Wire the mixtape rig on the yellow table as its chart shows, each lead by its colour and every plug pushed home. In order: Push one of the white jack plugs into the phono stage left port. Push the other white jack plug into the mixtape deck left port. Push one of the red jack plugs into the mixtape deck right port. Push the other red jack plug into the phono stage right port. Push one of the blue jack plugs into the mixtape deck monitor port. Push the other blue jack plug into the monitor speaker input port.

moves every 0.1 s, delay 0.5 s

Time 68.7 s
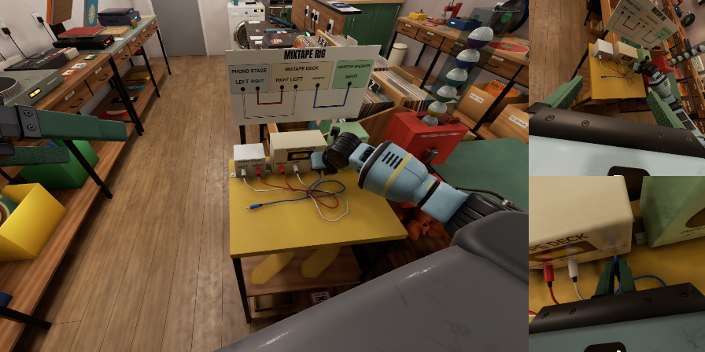C545 R548635397493582557599501512010e600587306 L447540304540557572589458483110e372562244

R499500510
R499500512502500500500
R499500512
R500501501500500500500
R500500501502500500500
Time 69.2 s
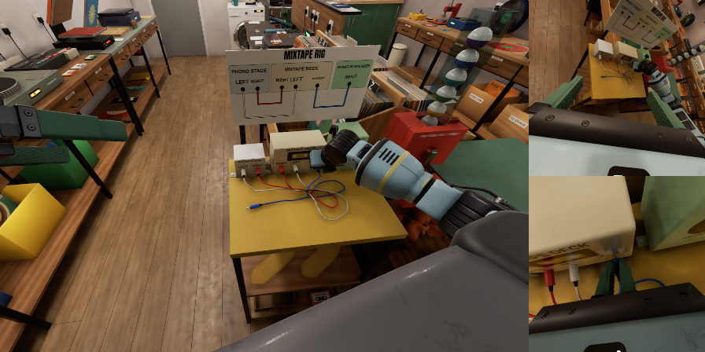C545 R548635399493583556599500512010e599587307 L447540304540557572589458483110e372562244

hold
hold
hold
hold
R500500500
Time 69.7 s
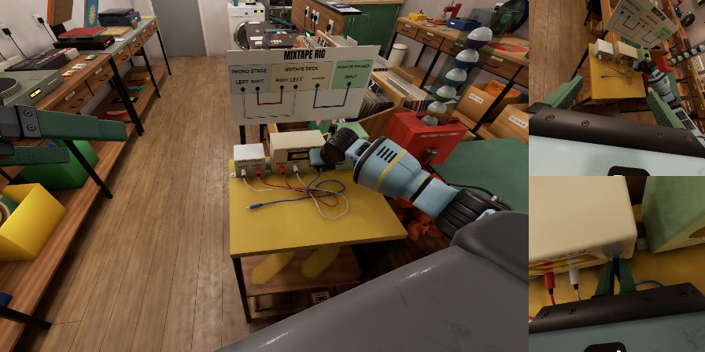C545 R548635399494583556599500512010e598587307 L447540304540557572589458483110e372562243

R501500498
R501500498501500500500
hold
hold
R500499499500500500519
hold
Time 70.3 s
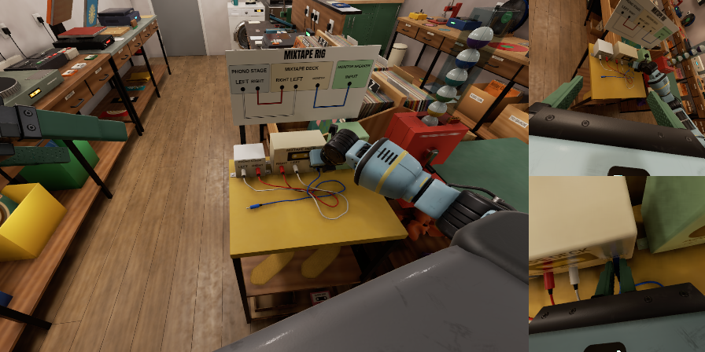C545 R548635399493582556599500512010e598587307 L447540304540557572589458483110e372562243

R500499500
R500499500
R499493498
R498486495500498500500
R493483490500490500500
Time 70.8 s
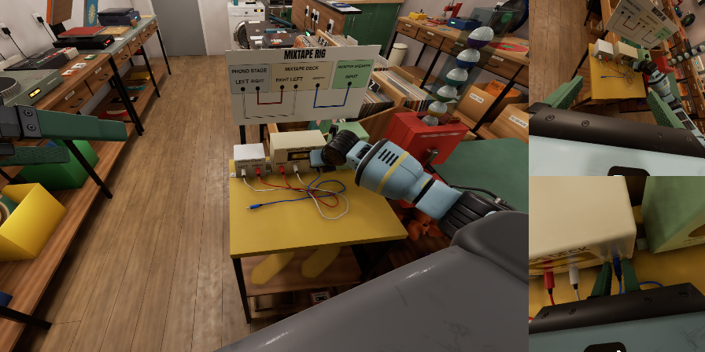C545 R548635399493582557599500512029e599587307 L447540304540557572589458483110e372562243

R487484486500480500500
R481488484500473500500
R477492482499470500500
R472495480499469500500
R470496479500469501500
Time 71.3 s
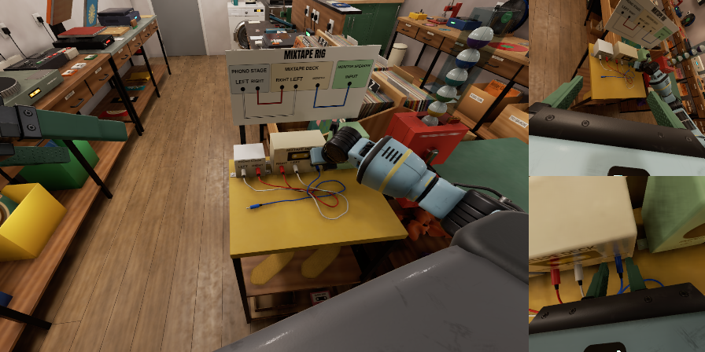C545 R546630397490582557598500518029e601586306 L447540304540557572589458483110e372562243

R468498478500469501500
R467500477500469500500
R465503475500469500500
R464504475500469500500
R464504475500470500500
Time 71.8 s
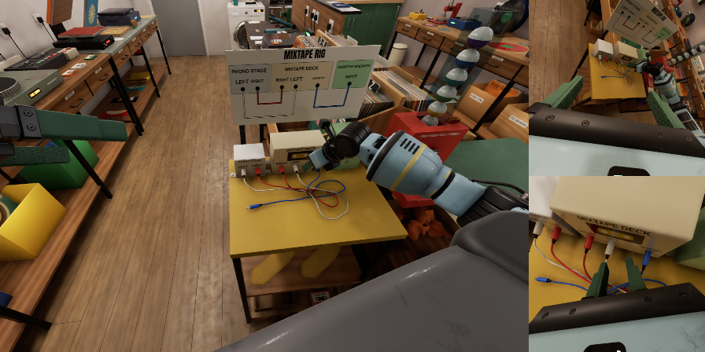C545 R533626387462582543575500566029e605582306 L447540304540557572589458483110e372562243

R464506474500471501500
R464508475500471501500e475503511
R466508477500472500500
R471508480500475500500
R478509484500480500500
